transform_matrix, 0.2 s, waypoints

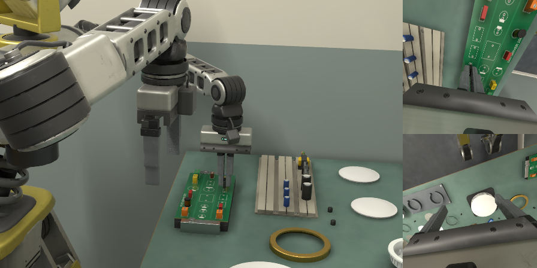R 313 -137 1070, 0 0 -100, 0 100 0, 110. L 337 314 849, 0 0 -100, -100 -8 0, 5. Base. Camera 527 -961 1411, -18 93 -33, 98 20 2
right matrix: -1.000 0.000 0.000 0.313 0.000 1.000 0.000 -0.137 0.000 0.000 -1.000 1.070; gripper: 0.110
left matrix: 0.075 -0.997 0.002 0.337 -0.997 -0.075 -0.004 0.314 0.004 -0.001 -1.000 0.849; gripper: 0.005
base: 0.000 0.000 0.000

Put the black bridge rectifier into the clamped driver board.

left matrix: 0.075 -0.997 0.002 0.337 -0.997 -0.075 -0.004 0.314 0.004 -0.001 -1.000 0.845; gripper: 0.000
